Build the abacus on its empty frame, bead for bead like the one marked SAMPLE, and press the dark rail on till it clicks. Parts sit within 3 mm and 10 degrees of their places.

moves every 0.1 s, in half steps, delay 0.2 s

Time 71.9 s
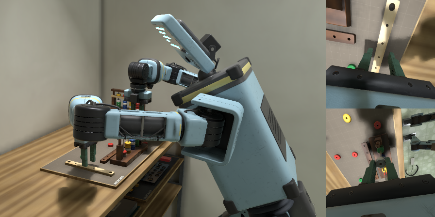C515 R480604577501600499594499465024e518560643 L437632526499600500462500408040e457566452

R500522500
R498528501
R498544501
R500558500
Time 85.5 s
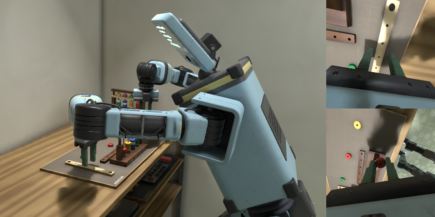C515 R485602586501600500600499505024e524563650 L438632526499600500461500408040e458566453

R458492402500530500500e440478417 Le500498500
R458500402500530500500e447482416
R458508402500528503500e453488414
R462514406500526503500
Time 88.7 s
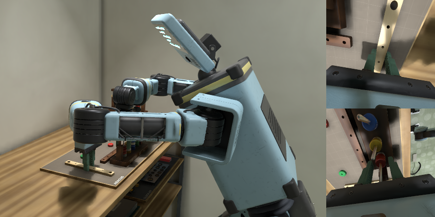C515 R469624548501600500594499465037e503570617 L438637526499600500460500408023e457568453

R501424504 L509438508500530500500
R502420514 L512440511500536500500
R500426534e514458525 L516444515500538500500
R501440554e519466541 L518446521500540500500e502470514
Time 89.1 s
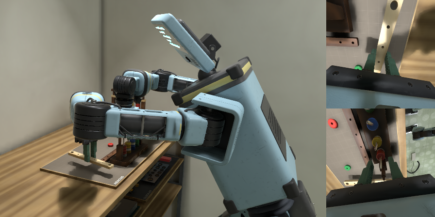C515 R469608550501600500594499465037e503563618 L440624528499600501440500420023e458564453

R502466570e527486556 L524448525500540500500
R501490581e528502563 L526450528500538500500
R501512584e532512565 L529458531500538500500
R499524582e535520565 L531460534500538500500
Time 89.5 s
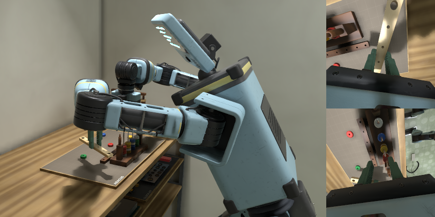C515 R469602565501600500594499465037e509559628 L445613534499600501420500441023e458557456

R501532581500500500500e535522559 L533464535500538500500
R499538579e536522554 L537466537500540500500
R498542578 L538470538500540500500
R500548574 L539478540500538500500
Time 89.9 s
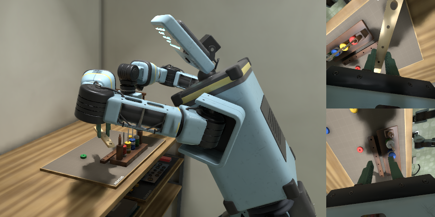C515 R469609583501600500594499465037e516563641 L452605541499600501406499467023e458553463

R501550572 L541484541499538498500
R500548571 L539482543500538500500
R500550571 L541486544500538500500
R500552568 L542490543500538500500
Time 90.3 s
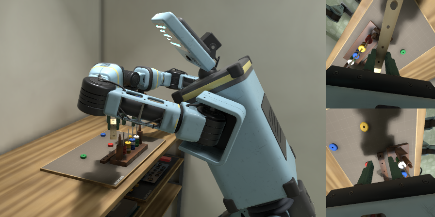C515 R470620598501600500594499466037e524570650 L461602550499600501400499494023e458551472

R499554567 L542494543500538500500
R500550561 L542500543500538500500
R500542550 L538508541500536500500
R499532535 L533514535500532500500
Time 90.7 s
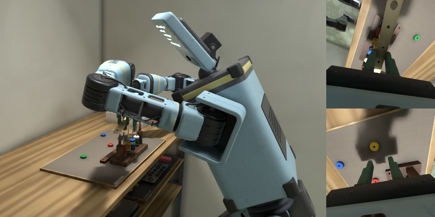C515 R470630610501600500594499466037e531575656 L469601558499600501402499519023e458551482

R499518517 L520512520503520500500e504502520
R500506506e500496503
hold
L500496500500500500500
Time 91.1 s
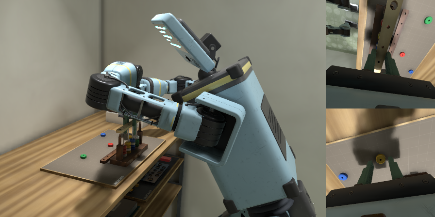C515 R470635615501600500594499466037e533578658 L474603563499600501406499534023e459552487

R502504499
R500510500 L500506500
R499520498 L500512500
R499524498 L500518500
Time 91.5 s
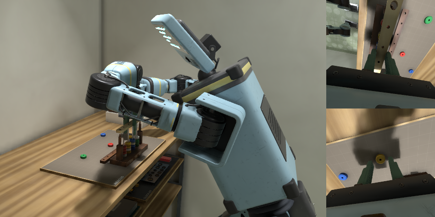C515 R470635615501600500594499465037e533577658 L474603563499600501406499535023e459552487

R500520500 L500522500
R500512500 L500524500
L500526500
R500500500 L500536500
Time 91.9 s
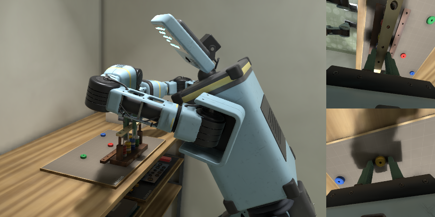C515 R470639615501600500594499466037e533579658 L474608563499600501406499534023e458555487

L498544501
L498536501
L498524501
hold
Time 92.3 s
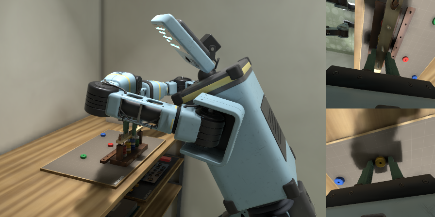C515 R470639615501600500594499466037e533579658 L474615563500600501406499534023e457559487

hold
hold
R500500500500500500462 L500502500500500500515
hold
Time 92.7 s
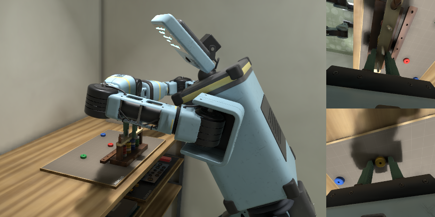C515 R470639615501600500594499466037e533579658 L474617563500600501406499534023e457560487

hold
hold
R500486497 L497480500
R501460492 L494444500e506466498
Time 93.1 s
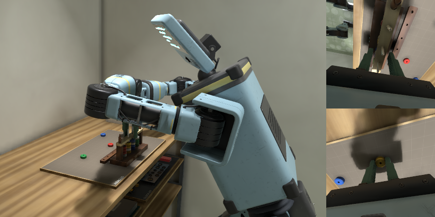C515 R470639615501600500594499466024e533579658 L473617563500600501406499534038e457560487

R506436479 L480420496e508454491
R511426464 L457418490e506462482
R514428451 L432448482e500484479
R514430446 L410494477e495504473
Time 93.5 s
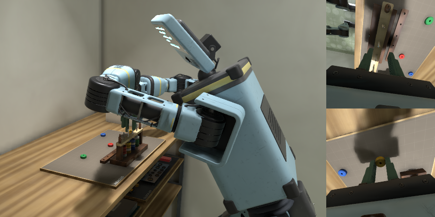C515 R471628611500600500594499465024e532574657 L469603562499600501406499534038e458553485

R516434442 L404536477
R517436440 L410558477498500501500
R519440436e476460475 L417566479
R519446433 L421574481
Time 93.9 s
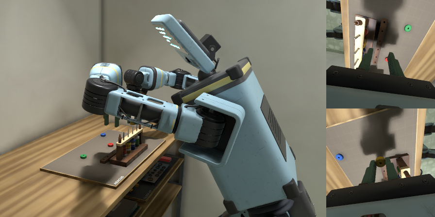C515 R474613599501600500594499465024e527567653 L450607558500600501406500534038e457557481

R520452431 L423578481
R520462428 L428580483
R516480436 L436572484
R512504456 L451560489e500528503
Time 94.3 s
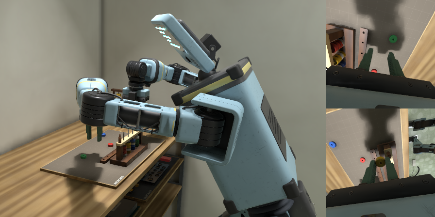C515 R478602584501600500594499465024e521560646 L433623553500600500406500534038e456566480

R508516475 L469540495
L486518499
hold
R500500500
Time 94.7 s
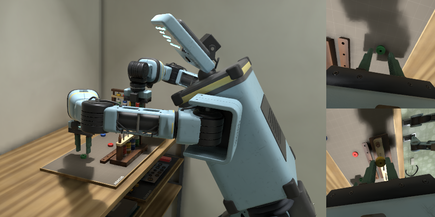C515 R480604577501600500594499465024e518560643 L426632552500600500406500534038e455571481

hold
R500504500
R500510500
R500516500
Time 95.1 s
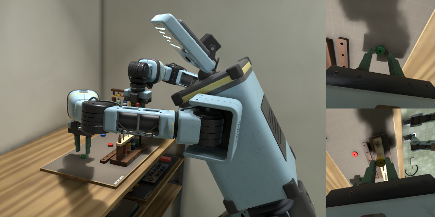C515 R480604577501600500594499465024e518561643 L426632552499600500406499534038e455571480

R498524501
R498532501
R500540500
R500538500
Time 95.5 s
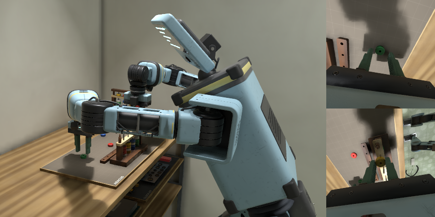C515 R480610577501600500594499465024e518563643 L426632552499600500406499534038e455571480

R500528500
R500514500
R502506499
hold
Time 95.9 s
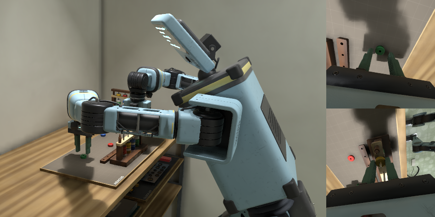C515 R480615577501600500594499465024e518567644 L426632552499600500406499534038e455571480

R500500500
hold
R500500500500500500515
R500500500500500500514
hold
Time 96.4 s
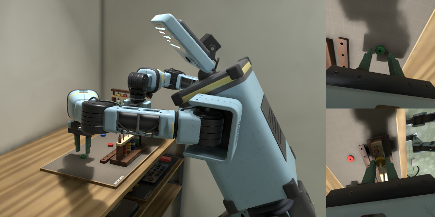C515 R480615577501600500594499465034e518567644 L426632552499600500406499534038e455571480

hold
R500480500
R500446500e500462494
R484436503e498460491
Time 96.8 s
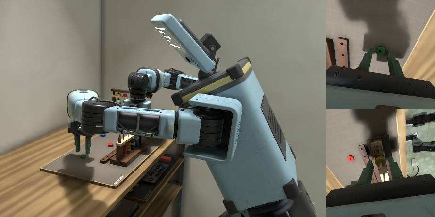C515 R480612577501600500594499465038e518566644 L426632552499600500406499534038e455571480

R455458512e491476487
R432498522
R420528526 L498498501
R421556525
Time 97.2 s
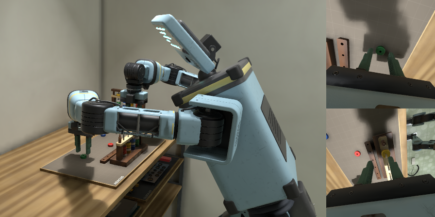C515 R472605580501600500594499465038e516561641 L426632552499600500406499534038e455571480

R426570524
R433580520
R443586517e485538479
R458584512e487536482
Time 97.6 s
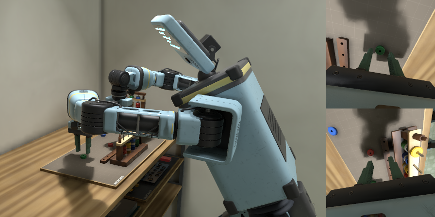C515 R455621585502600500594498465038e512569636 L426632552499600500406499534038e455571480

R475572508e494534490
R490550503
R496522501
hold
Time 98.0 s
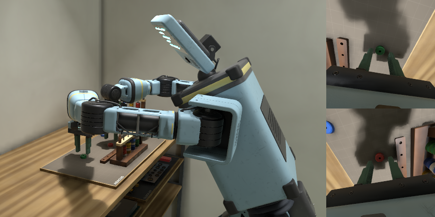C515 R450634586501600500594499465038e510576634 L426632552499600500406499534038e455571480

hold
hold
R500512500
R501522502
R501526502
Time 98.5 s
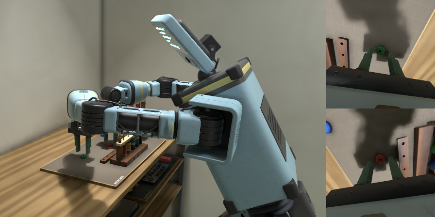C515 R450635586501600500594499465038e510577634 L426632552499600500406499534038e455571480

R500520500
R500512500
hold
R500502500
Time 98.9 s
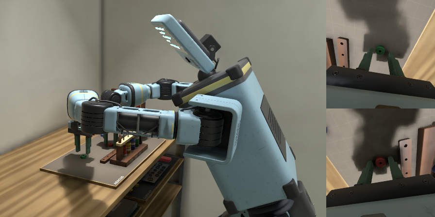C515 R450639587501600500594499466038e511579634 L426632552499600500406499534038e455571480

hold
hold
hold
R500498500500500500462
